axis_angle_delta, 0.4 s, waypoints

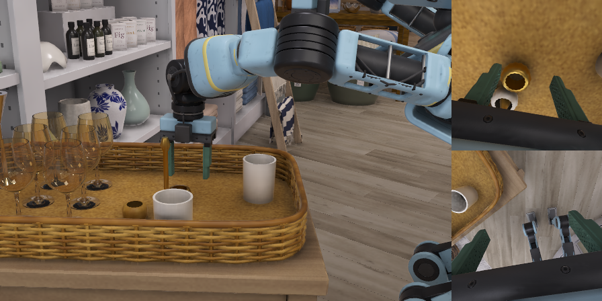R 469 63 310, 0 0 -100, 0 -100 0, 110. L 630 347 69, 0 2 -100, -97 -23 0, 68. Camera 93 1291 483, 41 -86 -32, -90 -43 1

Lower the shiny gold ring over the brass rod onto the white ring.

right position: 0.0 0.0 0.0
left position: 0.5 2.7 0.2; rotation: 0.93 0.20 -0.30 10.7
